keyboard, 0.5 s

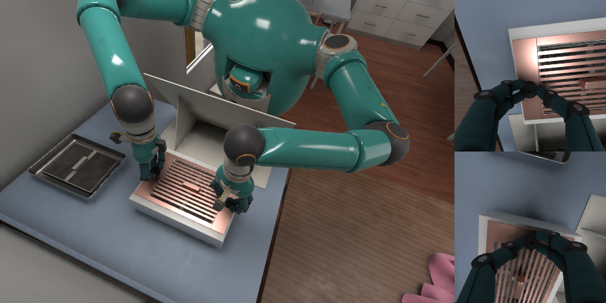R -152 512 315, 0 100 1, 11 -1 99, 17, tips 0 -17 145, 12 17 146, -12 17 146. L 57 512 232, 0 100 1, -86 0 52, 17, tips 0 18 145, 12 -16 146, -12 -15 147. Base. Camera 606, 8 79 61, 100 -10 0

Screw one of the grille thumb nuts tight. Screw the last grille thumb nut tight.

R> a2 w2 e58 j1 x15 L> d1 w1 e59 j1 x15
